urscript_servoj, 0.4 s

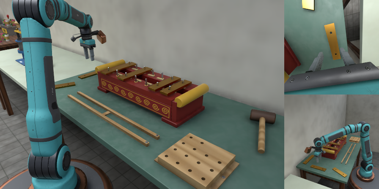R joints -45 9 97 -1 73 42, 541 486 879, 0 -1 -100, -7 100 -1, 55. Camera -94 -809 1280, 57 70 -43, 76 -65 -3
servoj([-0.7936, 0.1638, 1.6962, -0.0088, 1.2800, 0.7293])
rq_move(128)

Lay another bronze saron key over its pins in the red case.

servoj([-0.7988, 0.1770, 1.7178, -0.0022, 1.2425, 0.7320])
